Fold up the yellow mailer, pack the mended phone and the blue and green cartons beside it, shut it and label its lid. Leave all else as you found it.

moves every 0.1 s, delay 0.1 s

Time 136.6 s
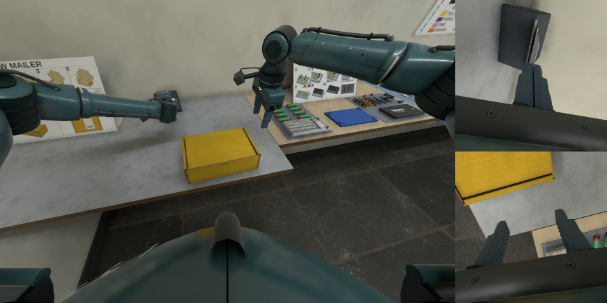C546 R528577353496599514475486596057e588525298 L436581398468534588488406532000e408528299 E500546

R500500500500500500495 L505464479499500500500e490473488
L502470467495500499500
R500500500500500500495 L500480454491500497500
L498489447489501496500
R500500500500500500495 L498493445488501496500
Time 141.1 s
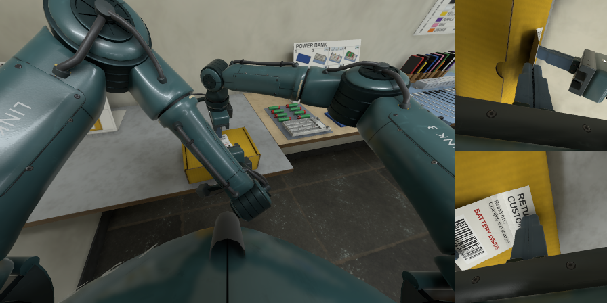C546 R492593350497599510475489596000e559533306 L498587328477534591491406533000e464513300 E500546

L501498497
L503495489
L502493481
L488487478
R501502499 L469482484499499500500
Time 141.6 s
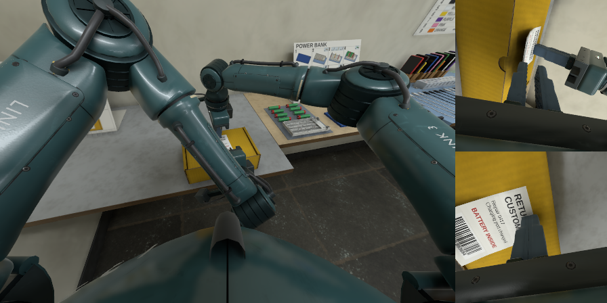C546 R492593350497599510475489596000e558533306 L495582320477534591491406533012e464511299 E500546

R503497493 L455483495495499499500e458469495
R505492485 L449486505490500498500e438465490
R506496481 L447487512486499497500
R505505481 L447489514485499496500
R503509488 L447491515485500496500
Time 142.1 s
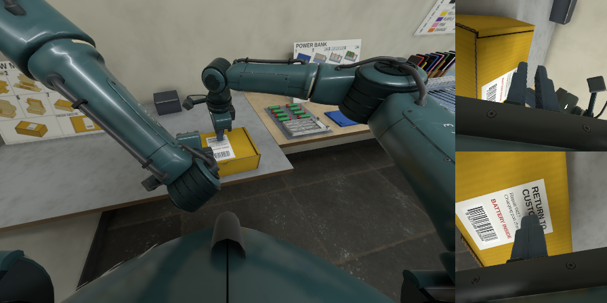C546 R494592342497599510475489596000e564531306 L470575324478551583487414550012e429496292 E500546

R501508496e502501500 L448491515485500496500
Re499499500 L448490515485499496500
R500504498 L452491514487500496500e433514455
R502497492 L471495509492500497500e459515473
R504492485 L489498503
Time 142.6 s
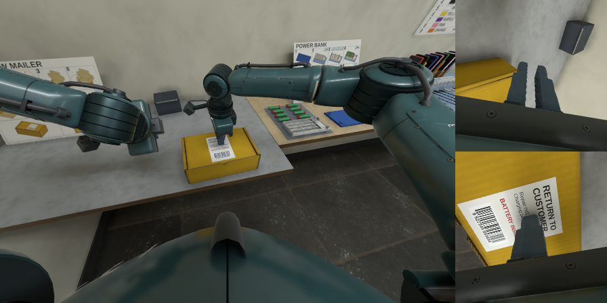C546 R495593340498599510475490596000e566531306 L446571331483570569482429568012e393498272 E500546

R506495481
R507504479
R504510486 L500500501500500500500
R501509496
R499505500
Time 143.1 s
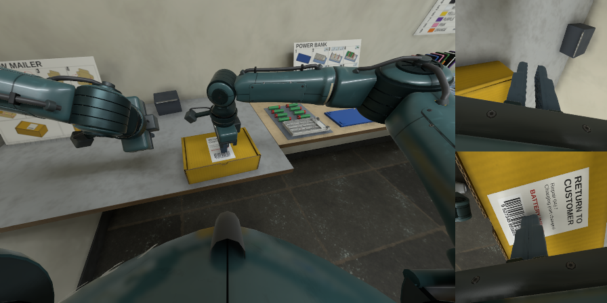C546 R497594333497599510475489596000e570530305 L446570332483571569482429568012e392498272 E500546

L500501500
hold
hold
R501486500500500500540 L500500500500500500528
R505468501
R521462504499500500500e518480493
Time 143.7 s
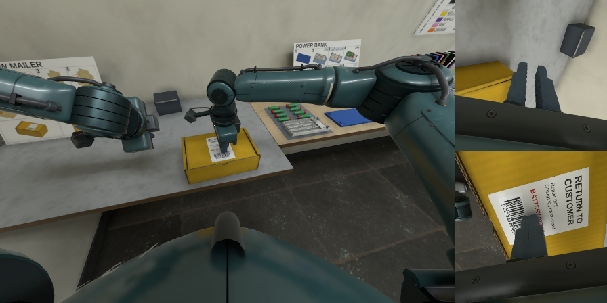C546 R497589332497599510475489596006e571527304 L446571331482571569482429568021e392498271 E500546

R538470505497500499500e530484490
R550480508496500499500e539492487
R555487508496500499500e540499486
R557489509496500499500e539500484
R557490508496500499500e536501483
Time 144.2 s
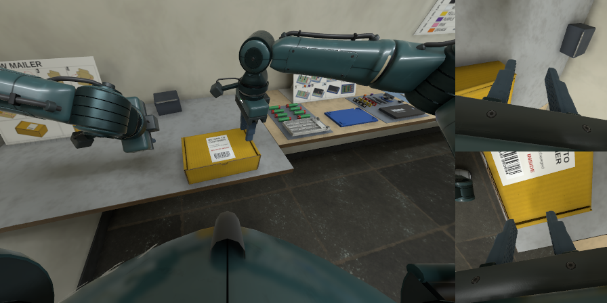C546 R521577336498600505475495597040e590523297 L446571331483571569482429568040e392498271 E500546

R557490508496500499500e533500482
R553491508497500499500
R533494505498500499500
R511498502
hold
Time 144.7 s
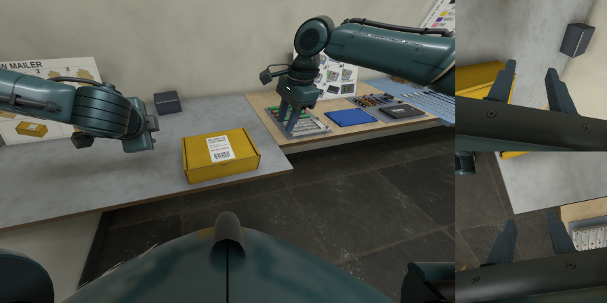C546 R545573339499600500475500597040e602524290 L446571331482571569482429568040e392498271 E500546

hold
R500500500
hold
R500500500
hold
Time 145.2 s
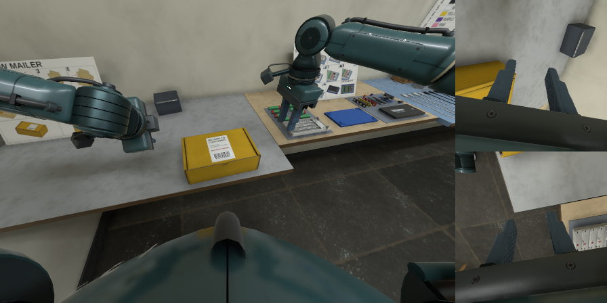C546 R545573339500600500475500597040e602524290 L446571331482571569482429568040e392498271 E500546

hold
hold
hold
hold
hold
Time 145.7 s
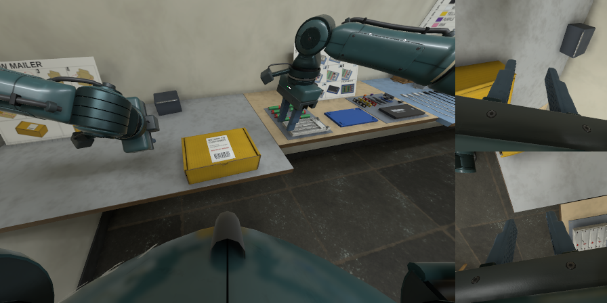C546 R545573339500600500475500597040e602524290 L446571331482571569482429568040e392498271 E500546

done
